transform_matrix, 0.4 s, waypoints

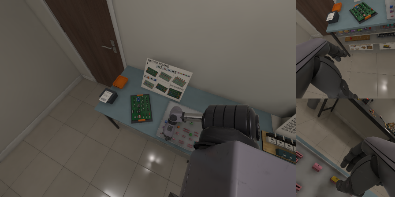R 121 -286 59, 1 6 -100, -8 99 6, 28, tips 15 25 124, 22 68 126, 5 68 125, -11 40 66, -27 38 59. L 346 280 370, -23 8 -97, -55 81 20, 96, tips 15 12 123, 26 -105 124, 5 -106 125, -16 -106 122, -40 -102 103. Base. Head -64 60. Camera 189 -60 936, 22 -45 -87, -90 -44 0
right matrix: -0.997 -0.083 0.009 0.121 -0.082 0.995 0.062 -0.286 -0.014 0.061 -0.998 0.059; gripper: 0.028; thumb: 0.015 0.025 0.124; index: 0.022 0.068 0.126; middle: 0.005 0.068 0.125; ring: -0.011 0.040 0.066; little: -0.027 0.038 0.059
left matrix: -0.803 -0.548 -0.233 0.346 -0.578 0.812 0.079 0.280 0.146 0.198 -0.969 0.370; gripper: 0.096; thumb: 0.015 0.012 0.123; index: 0.026 -0.105 0.124; middle: 0.005 -0.106 0.125; ring: -0.016 -0.106 0.122; little: -0.040 -0.102 0.103
base: 0.000 0.000 0.000
head: -1.118 1.049

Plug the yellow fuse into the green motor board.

right matrix: -0.996 -0.089 0.004 0.121 -0.089 0.994 0.063 -0.286 -0.010 0.062 -0.998 0.046; thumb: 0.015 0.026 0.124; index: 0.022 0.067 0.126
left matrix: -0.803 -0.548 -0.233 0.346 -0.578 0.813 0.078 0.280 0.147 0.198 -0.969 0.370
